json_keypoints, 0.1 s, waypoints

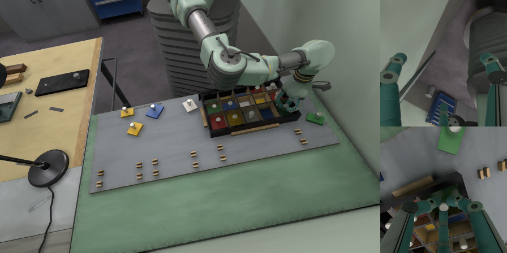R 502 -345 65, 0 -2 -100, -38 -92 2, 14, tips 0 -14 146, 13 7 147, -14 8 146. L 264 158 353, -12 39 -91, 4 -92 -39, 142, tips 0 82 147, 71 -41 147, -71 -41 147. Base. Camera 347 -878 679, -26 45 -85, 93 34 -11
{"right": {"points": [502.1, -342.3, 185.2, 508.9, -329.3, 64.9, 495.9, -360.8, 65.6], "thumb": [0.0, -14.4, 145.9], "index": [12.9, 7.1, 146.6], "middle": [-14.0, 8.0, 146.1]}, "left": {"points": [277.4, 111.6, 463.0, 267.2, 83.6, 321.3, 260.0, 232.4, 385.2], "thumb": [0.0, 82.0, 146.6], "index": [71.1, -41.0, 146.5], "middle": [-71.1, -41.0, 146.5]}, "base": [0.0, 0.0, 0.000]}

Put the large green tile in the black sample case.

{"right": {"points": [502.1, -342.1, 183.4, 508.5, -330.3, 63.1, 496.4, -359.6, 63.7], "thumb": [0.0, -15.4, 145.9], "index": [14.0, 7.2, 146.7], "middle": [-15.0, 8.0, 146.1]}, "left": {"points": [277.4, 111.2, 462.8, 266.7, 83.8, 321.0, 260.4, 232.4, 385.5]}, "base": [-0.2, -0.2, 0.000]}
